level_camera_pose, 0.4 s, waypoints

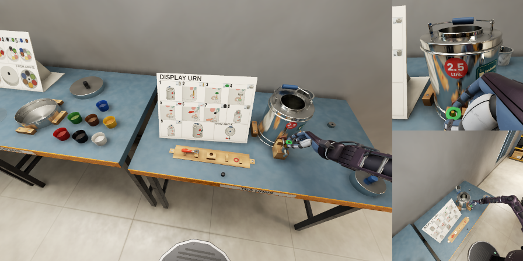R 372 560 387, -65 72 24, 34 0 94, 7, tips 12 27 105, 13 56 106, 5 37 56, -8 34 50, -18 34 46. Base. Camera 673, 0 78 63, 100 0 0
R593640347435572524534500594007t500500500i500500500m500500500r500500500l500500500 B500500500

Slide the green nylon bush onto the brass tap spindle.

R593645346435572524534500594000t500507498i501492498m500500501
